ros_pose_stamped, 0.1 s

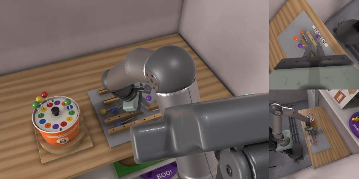R 451 -29 135, -5 -55 -83, -84 47 -27, 18. Camera -118 286 944, 61 -28 -74, -39 -92 3
pose: {position: {x: 0.4512, y: -0.0294, z: 0.1353}, orientation: {x: 0.454, y: -0.842, z: 0.243, w: 0.158}}
gripper: {position: 0.0185}

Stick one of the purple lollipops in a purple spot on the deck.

pose: {position: {x: 0.4412, y: -0.0561, z: 0.0969}, orientation: {x: 0.549, y: -0.772, z: 0.244, w: 0.208}}
